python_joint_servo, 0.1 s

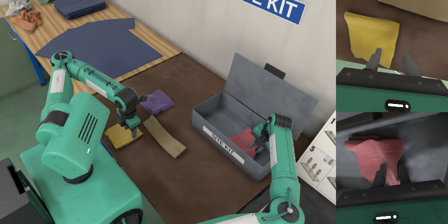R joints 84 26 -85 66 -83 79 -140, 738 -125 27, 0 29 -96, -2 -96 -29, 27. L joints 94 65 -91 144 91 -95 78, 354 261 74, 1 8 -100, -2 -100 -8, 48. Torso joints 510. Base. Camera -7 -480 1012, 43 55 -71, 78 -63 -2
right.servo_j([1.460, 0.452, -1.479, 1.148, -1.449, 1.378, -2.449])
right.gripper.move(0.027)
left.servo_j([1.633, 1.130, -1.591, 2.513, 1.585, -1.651, 1.367])
left.gripper.move(0.048)
torso.move(0.510)
base.move(0.000, 0.000, 0.000)

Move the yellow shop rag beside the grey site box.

right.servo_j([1.476, 0.447, -1.496, 1.147, -1.465, 1.398, -2.438])
